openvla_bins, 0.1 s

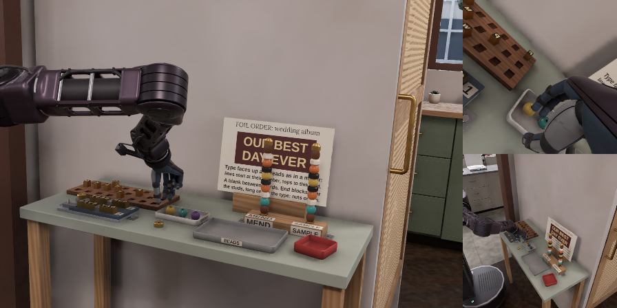R -171 109 1347, -5 98 21, 39 -17 90, 29, tips 12 18 104, 20 60 105, 5 60 105, -8 34 55, -18 33 50. Base. Camera 462, 5 -98 -21

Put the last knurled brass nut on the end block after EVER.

128 128 126 128 128 128 93 128 128 128 128 128 128 128 128 128 128 128 128 128 128 128 117 124 128
